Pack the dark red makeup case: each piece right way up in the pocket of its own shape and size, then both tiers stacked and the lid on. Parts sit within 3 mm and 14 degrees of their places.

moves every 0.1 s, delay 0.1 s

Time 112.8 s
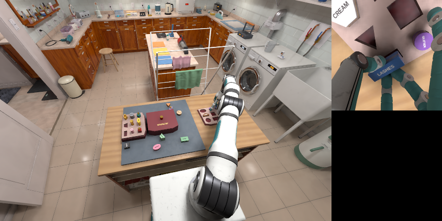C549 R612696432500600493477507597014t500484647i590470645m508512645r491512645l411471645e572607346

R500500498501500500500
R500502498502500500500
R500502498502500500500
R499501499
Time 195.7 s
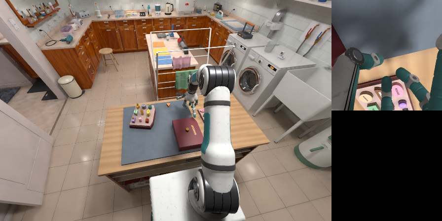C549 R538683423501600500586500551029t500479646i609464632m514518646r486519646l387463629e536566338

R442499529
R445499528t500495502i503499497l497499497
R449499526r499501500l498499498
R461500520
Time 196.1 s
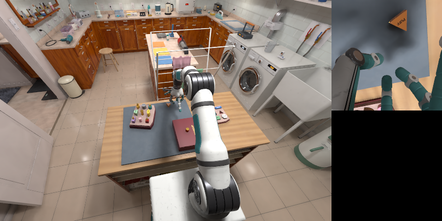C549 R514683435501600500586500551030t500477647i612463630m514518647r487519647l391464632e525579345

R477500511l496499496
R490499504500501501500
R497498501
Rl497499497
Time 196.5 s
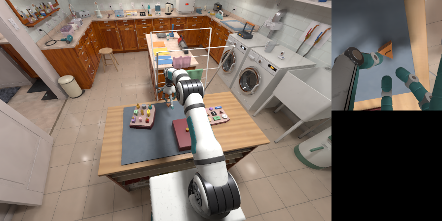C549 R504683440500600499586500551030t500477646i613463629m514519647r486519646l390464632e522584346

hold
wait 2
R502499499
R503499499
hold
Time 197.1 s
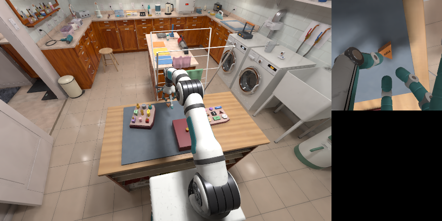C549 R505683440500600500586500551030t500477646i613463629m514519647r486519646l390464632e522584346

hold
hold
R501501499
R501506499
R501515499
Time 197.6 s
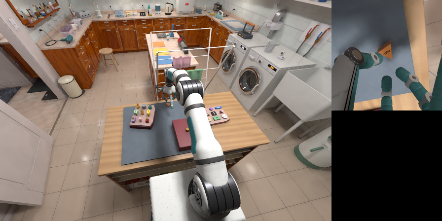C549 R505685440500600499586500551030t500477646i613463629m514519647r486519646l390464632e522585347

R501524500
R501528500
R501527499
R501518499501500500500
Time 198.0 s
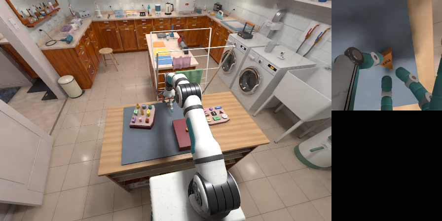C549 R505696441500600499586500551030t500477646i613463629m514519647r486519646l390464632e522592349

R501509498t500501500m498498500r501499500
Rt500505500m496495500r503496500
R501500499
Rt500505500m496495499r503496500
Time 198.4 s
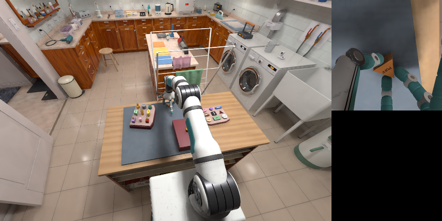C549 R505698440500600500586500551023t500481647i613463629m511515647r488516647l390464632e522592349

Rt500505500m497496499r503496500
Rt500503498m498497498r502498498
Rt500509494i496502504m494492495r505493495l500500499
Rt500515491i494502505m491488492r508489492l503501503
